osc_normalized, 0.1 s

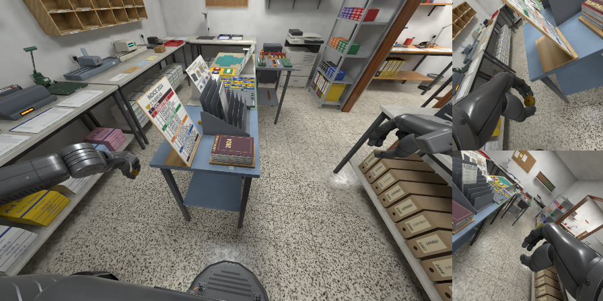R 387 -322 342, 34 -1 -94, 94 -2 34, 14, tips 15 32 124, 23 61 125, 6 62 126, -10 40 66, -22 39 59. L 375 422 115, 0 0 -100, -96 -26 0, 20, tips 15 -28 124, 24 -63 125, 7 -64 125, -10 -43 56, -22 -41 51. Base. Head 8 45. Camera 71 12 600, 70 10 -71, 14 -99 0

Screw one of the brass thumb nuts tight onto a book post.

[0.002, -0.002, -0.001, 0.000, 0.000, 0.000, 0.69, 0.000, 0.000, 0.000, 0.000, 0.000, 0.000, 0.000, 0.000, 0.000, 0.000, 0.000, 0.000, 0.000, 0.000, 0.000, 0.077, -0.119, 0.013, 0.000, 0.000, 0.000, 0.90, 0.000, 0.000, 0.000, 0.000, 0.000, 0.000, 0.000, 0.000, 0.000, 0.000, 0.000, 0.000, 0.000, 0.000, 0.000, 0.000, 0.000, 0.000, 0.000, 0.000]
